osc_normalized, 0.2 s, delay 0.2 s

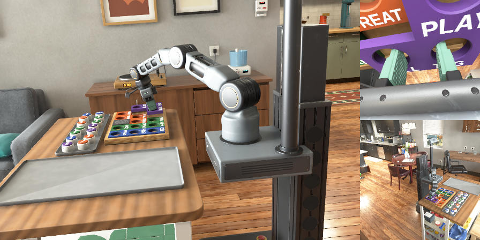R 385 -493 865, -26 -2 -97, -1 -100 3, 44. Base. Camera 367 1187 1291, -7 -95 -29, -99 9 -7

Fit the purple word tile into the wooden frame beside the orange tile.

[0.000, -0.001, -0.033, 0.000, 0.000, 0.000, 0.28, 0.000, 0.000, 0.000]
